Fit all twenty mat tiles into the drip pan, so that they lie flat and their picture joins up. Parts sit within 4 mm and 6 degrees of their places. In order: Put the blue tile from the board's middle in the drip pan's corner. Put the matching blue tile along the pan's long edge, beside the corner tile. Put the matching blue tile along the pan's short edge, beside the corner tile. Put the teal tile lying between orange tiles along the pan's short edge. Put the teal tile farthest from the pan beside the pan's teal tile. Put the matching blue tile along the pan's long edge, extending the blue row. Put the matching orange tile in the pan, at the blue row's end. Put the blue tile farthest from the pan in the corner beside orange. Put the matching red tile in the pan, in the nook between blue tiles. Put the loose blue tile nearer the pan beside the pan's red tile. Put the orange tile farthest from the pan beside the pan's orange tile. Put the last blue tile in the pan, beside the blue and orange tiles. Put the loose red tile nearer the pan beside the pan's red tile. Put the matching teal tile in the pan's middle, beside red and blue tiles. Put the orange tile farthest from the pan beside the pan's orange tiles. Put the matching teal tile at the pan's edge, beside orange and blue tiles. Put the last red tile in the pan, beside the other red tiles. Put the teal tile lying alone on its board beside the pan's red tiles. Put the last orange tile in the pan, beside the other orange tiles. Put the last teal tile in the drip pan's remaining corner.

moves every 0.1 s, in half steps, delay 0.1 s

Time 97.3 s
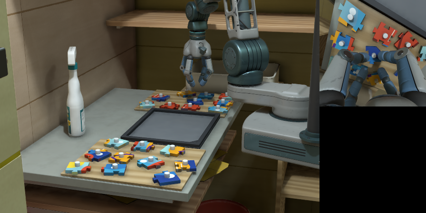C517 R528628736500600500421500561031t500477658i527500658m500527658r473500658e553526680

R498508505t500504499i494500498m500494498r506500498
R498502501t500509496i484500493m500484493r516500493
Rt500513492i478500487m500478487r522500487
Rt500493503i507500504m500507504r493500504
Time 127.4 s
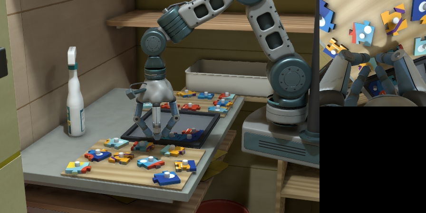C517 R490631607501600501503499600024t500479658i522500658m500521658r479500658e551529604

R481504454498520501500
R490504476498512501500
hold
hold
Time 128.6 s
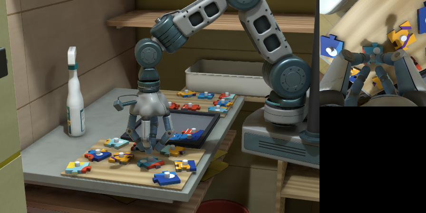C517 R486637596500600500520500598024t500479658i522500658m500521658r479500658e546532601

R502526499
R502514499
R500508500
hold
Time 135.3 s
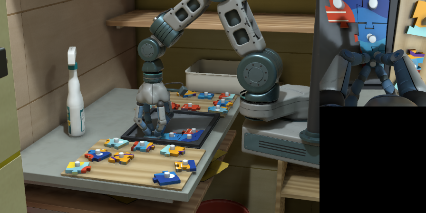C517 R488643648501600500411500454024t500478657i521500657m500521657r479500657e537529627

R500480500
R496466495500502500500t500503499i495500498m500495498r505500498
R488454488500506500500t500507497i490500496m500489496r511500496
R473454472500518500500t500501500i499500500m500499500r501500500
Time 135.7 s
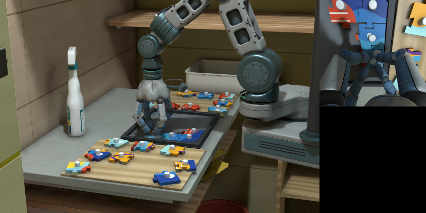C517 R488640647500600500411500455028t500477657i523500657m500524657r476500657e539528626

R454462452500534500500t500501499i498500499m500498499r502500499e497506471
R434474430500546500500t500497502i503500502m500503502r497500502
R421486414500556500500t500502499i497500499m500497499r503500499
R413496410500560500500t500505498i493500497m500493497r507500497
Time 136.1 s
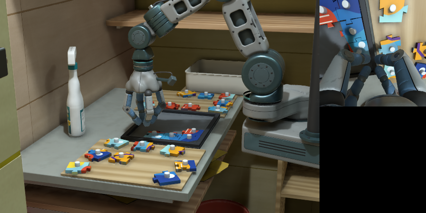C517 R479632638500600500403501475021t500480656i519500656m500520656r481500655e538529621

R412500409500562500500t500498501i503500502m500503502r497500502
R413500404501562502500t500499501i501500501m500501501r499500501
R411502405501564502500t500502500i497500499m500497499r503500499
R412502407499564503500t500499501i504500501m500502501r497500501
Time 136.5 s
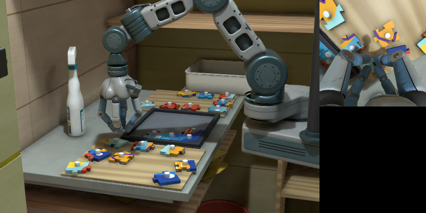C517 R462631618501600501402501519020t500480657i518500656m500519656r481500656e527536614

R412502409499564503500r496500502
R416502413499558503500
R424502421499552503500e440578471
R441504442499542503500
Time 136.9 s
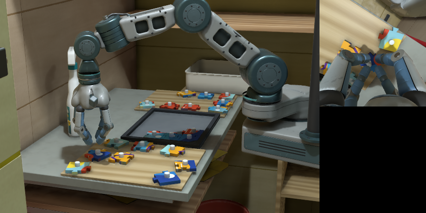C517 R444631598501600501419500559022t500479657i521500657m500520657r479500657e513549607

R463504463499526503500
R480502484498514501500
R491502495
hold
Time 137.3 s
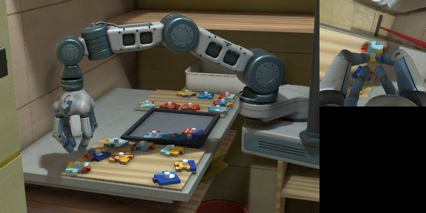C517 R436632589501600501434500575023t500479657i521500657m500521657r479500657e505560604

hold
hold
hold
R501514502
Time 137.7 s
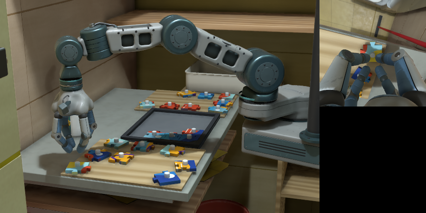C517 R435632589501600500435501576023t500479657i521500657m500521657r479500657e505560604

R501530502
R503542501
R500542500
R500534500
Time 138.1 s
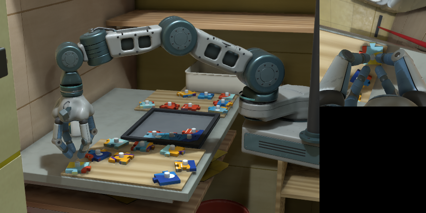C517 R436637589501600500434501576023t500479657i521500657m500521657r479500657e505561604

R501526502
R501514502
R500508500
hold
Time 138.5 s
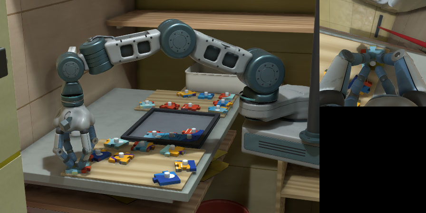C517 R436643589501600500434501576023t500479657i521500657m500521657r479500657e504563604

hold
Rt500505500i496500500m500496500r505500500
hold
Rt500505500i496500500r505500500
Rt500505500i496500500m500496500r505500500
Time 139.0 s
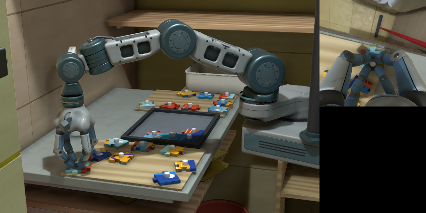C517 R436643589501600500434501575017t500483657i519500657m500518657r482500657e504563604

Rt500505500i496500500m500496500r505500500
Rt500499500i496500501m500496501r505500500
Ri498500500m500501500r500500499
Rt500505498i496500498m500496498r505500497
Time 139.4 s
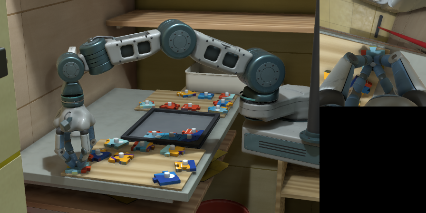C517 R436643589501600500434501575011t500485658i516500658m500515658r486500658e504563604

Rt500509497i492500495m500491495r510500495
Rt500510495i489500493m500488493r514500493
Ri489500494
hold
Rt500508496
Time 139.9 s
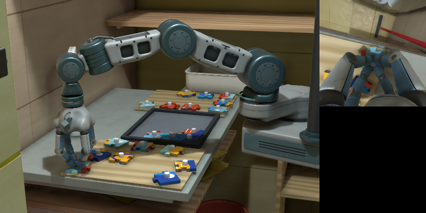C517 R436643589501600500434501576009t500487657i514500657m500514657r486500657e504563604

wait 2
R500496500
R500492500
R500482500
R501474502501498502500
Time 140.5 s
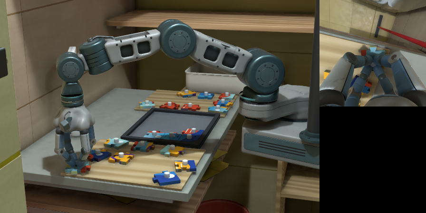C517 R435643589501600500435501576009t500487657i514500657m500514657r486500657e504563604

R506470508501494502500
R515472520500488500500
R528474542499474498500
R542478565499460498500e538446523
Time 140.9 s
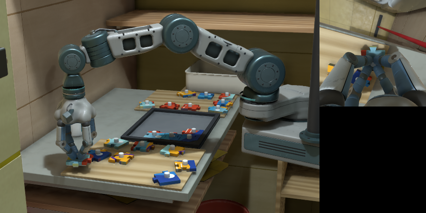C517 R437637591500600500431500573009t500487657i514500657m500514657r486500657e506559605

R555486585500450500500e546442528
R563492595500442500500
R566498602502438499500
R566498602502436499500
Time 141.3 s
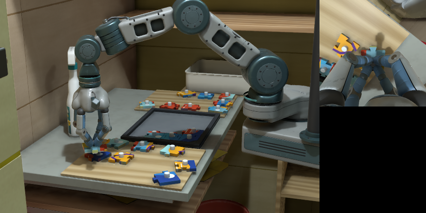C517 R447634607500600500411500545009t500487657i514500657m500514657r486500657e515547611

R568498602501438497500
R566498602499438498500t500509496i490501495m501489495r513501493
R566500602499438498500i490501495m501489495r513501493
R565502599502438499500i490501495m501489495r513501494
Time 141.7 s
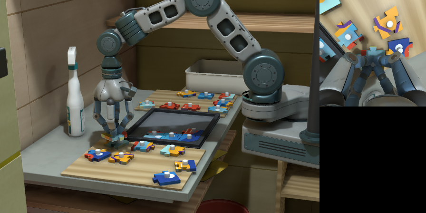C517 R460634629500600500400500502009t500487657i514500657m500514657r486500657e524537620

R559504590502442499500i490501495m501489494r513501493e528484532
R551506576501452497500i490502495m501489494r513502493
R535510553501466497500i490502495m501489494r513502493
R520514533502480499500i490502495m501489494r513502493
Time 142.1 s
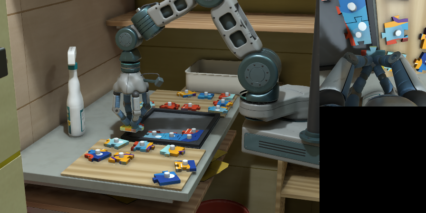C517 R472635648500600500407500462009t500487657i514500657m500515657r487500657e531533628

R508510514i490502495m501489494r513502493
R503502503500498500500i490502495m501489495r513502493
Ri490502495m501489495r513502493
R500500500i490502495m501489495r513502493
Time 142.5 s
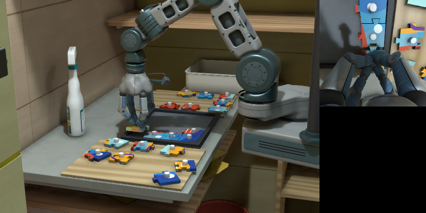C517 R475637652500600500411500454009t500487657i514500657m500515657r487500657e531532630

Ri490502495m501489494r513502493
R500506500i490502495m501489494r513502493
R501516502i490502495m501489494r513502493
R501522502i490502495m501489494r513502493
R501518502i490502495m501489494r513502493
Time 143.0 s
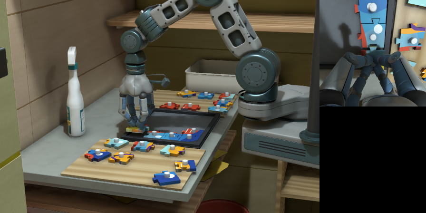C517 R475638652500600500411500454009t500487657i514500657m500514657r487500657e530533630

R500514500i490502495m501489494r513502493
R500512500i490502495m501489494r513502493
R500512500i490502495m501489494r513502493
R500512500i490502495m501489494r513502493
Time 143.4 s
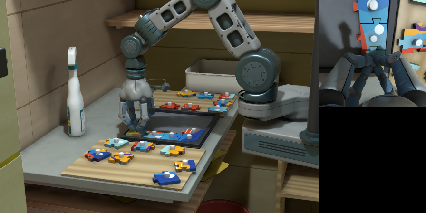C517 R475642652500600500411500454009t500487657i514500657m500515657r487500657e529534631

R500508500i490502495m501488494r513502493
Ri490502495m501488494r513502493
R500502500i490502495m501488494r513502493
Ri490502495m501488494r513502493
Ri490502495m501488494r513502493
Rt500507497i492502496m501491496r510502495
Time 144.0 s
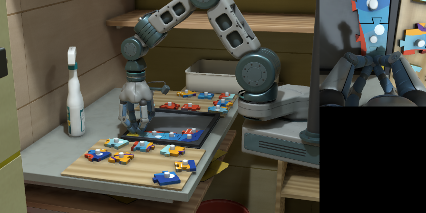C517 R475643652500600500411500454010t500486658i515500657m500515657r486500658e528534631

Rt500502499i497501499m500497499r503501499
Rt500499500i501500500m500501500r499500500
Rt500497500i503500500m500503500r497500500
Rt500495500i505500500m500505500r495500500
Rt500492500i507500500m500507500r492500500
Rt500492500i505500500m500508500r492500500
Rt500494500i504500500m500507500r493500500
R500500500t500496500
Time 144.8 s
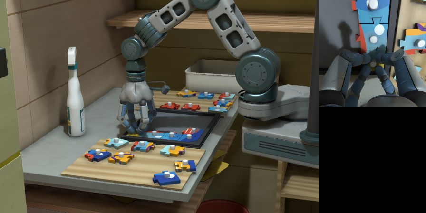C517 R475643652500600500411500454024t500479657i521500657m500521657r480500657e528534631

R500488500t500501500i499500500m500499500r501500500
R499472498500502500500t500505499i493500498m500492498r508500498
R494458492500504500500t500508497i488500495m500487495r513500495
R485454480500504500500t500500501i501500501m500499501r500500501
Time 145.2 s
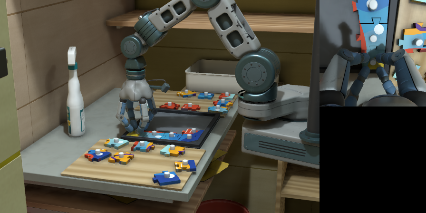C517 R475641652500600500411500455025t500478657i521500656m500522656r479500657e529533631

R470458458500510500500t500500501i501500501m500501501r499500501
R456466436499516498500t500497502i506500503m500505503r494500503
R441480416499520498500
R434492404500524500500i503500501r497500501
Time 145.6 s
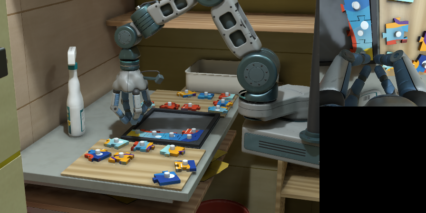C517 R469632644500600500408500461020t500480657i518500656m500519656r482500656e530532626

R430498399500526500500
R432500398500524500500e456538457
R437502411499522503500e460540460
R448504422499520503500
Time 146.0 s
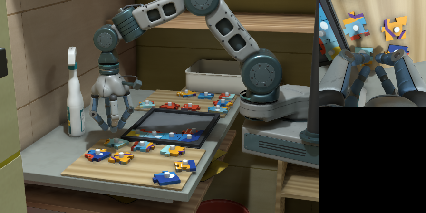C517 R456631623501600501402501478023t500479657i521500657m500521657r479500657e521539618

R463504448499514503500
R477504471498508501500
R491502489
hold
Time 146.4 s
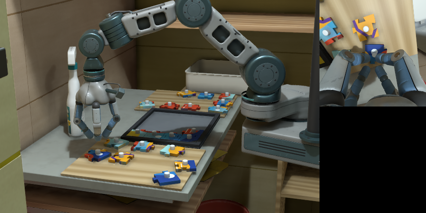C517 R448632611501600500401501489023t500479657i521500657m500521657r479500657e516544613

hold
hold
hold
hold
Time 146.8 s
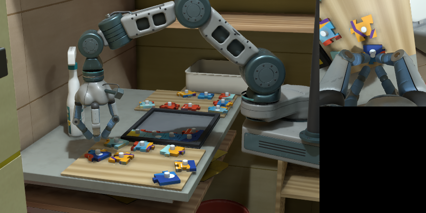C517 R447632611501600500401501489023t500479657i521500657m500521657r479500657e516545613

R500514500
R500530500
R500542500
R500542500
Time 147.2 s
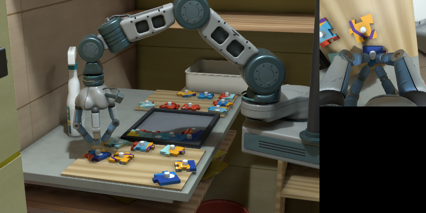C517 R447636611501600500401501489023t500479657i521500657m500521657r479500657e515545613

R503536501
R501526502
R500514500
R500508500
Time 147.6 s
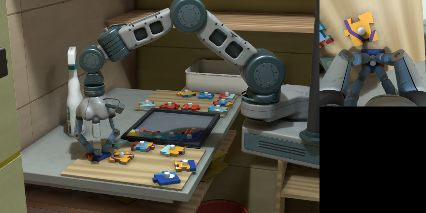C517 R447643611501600500401501489023t500479657i521500657m500521657r479500657e513548613

hold
hold
Rt500505500i495500500m500496500r505500500
hold
Rt500505500m500495500
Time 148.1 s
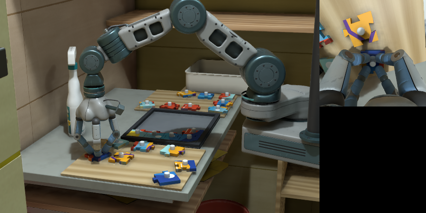C517 R447643611500600500401500489021t500480658i520500657m500520657r480500657e513548613

Rt500505500i495500500m500495500r505500500
Rt500505500i495500500m500495500r505500500
Rt500500499i498500500m500498500r505500500
Rt500502498i497500498m500497498r503500498
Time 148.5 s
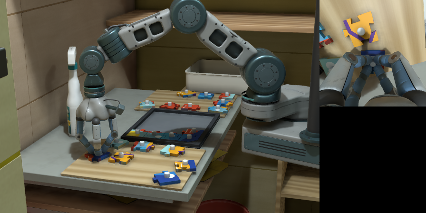C517 R447643611501600500401501489011t500485658i515500658m500515658r485500658e513548613

Rt500506497i492500496m500492496r507500496
Rt500509496i488500493m500488493r511500493
Rt500509496i487500493
Rr511500494
Ri488500494
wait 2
R500496500
R500492500
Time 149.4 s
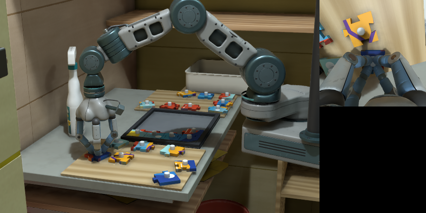C517 R447643611501600500401501489009t500486657i514500657m500514657r486500657e513548613

R500482500
R503474501
R509470507
R521470515500498500500
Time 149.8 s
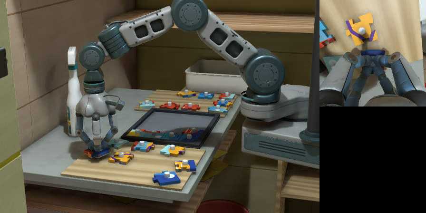C517 R448639611500600500401500489009t500486657i514500657m500514657r486500657e514547613

R546474533502494499500
R569478547502490499500
R591486562500488500500
R603494570500488500500e574454517
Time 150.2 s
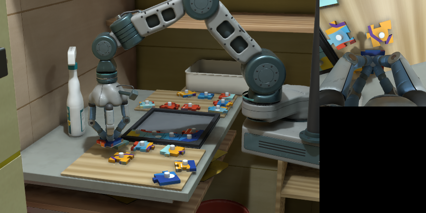C517 R458634618500600500401500484009t500486657i514500657m500514657r486500657e521539615

R607498575499486498500e575460514
R609498574501486497500
R609498576501486497500
R609500576501486497500
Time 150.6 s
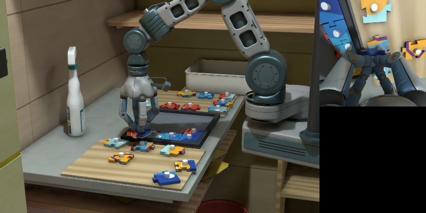C517 R480634634500600500403500474009t500486657i514500657m500514657r486500657e537530619

R609500576500486500500
R609498576500486500500
R609498576501486497500
R607500575501486497500
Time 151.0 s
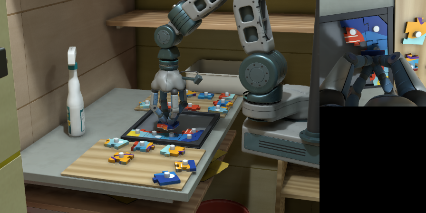C517 R503634650499600500407499464009t500486657i514500657m500514657r486500657e551525622

R596504569501488497500
R582508557501490497500
R557512539501494497500e504506505
R534512525501496497500e498508505
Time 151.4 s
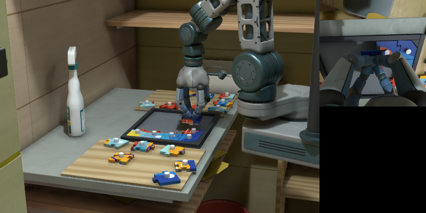C517 R521635663500600500410500457009t500486657i514500657m500514657r486500657e558523623

R515508511e498504505
Re498502501
hold
hold
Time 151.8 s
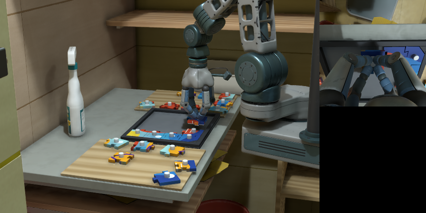C517 R524637666501600500410501456009t500486657i514500657m500514657r486500657e558524624

hold
R499512503
R500522500
R500522500
